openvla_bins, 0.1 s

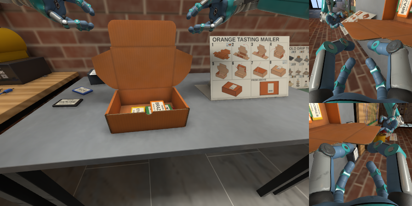R 126 -263 332, -92 39 4, -37 -90 25, 35, tips 0 -24 123, 24 0 123, 0 24 123, -25 0 123. L -195 -249 300, 94 26 23, -18 94 -30, 33, tips 0 25 122, 22 0 122, 0 -22 122, -22 0 122. Base. Head 0 33. Camera 1045, 0 -84 -54

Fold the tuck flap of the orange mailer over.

128 128 128 129 127 128 78 128 128 128 128 128 128 128 128 128 128 128 128 128 128 128 128 128 128 77 128 128 128 128 128 128 128 128 128 128 128 128 128 128 128 128 128
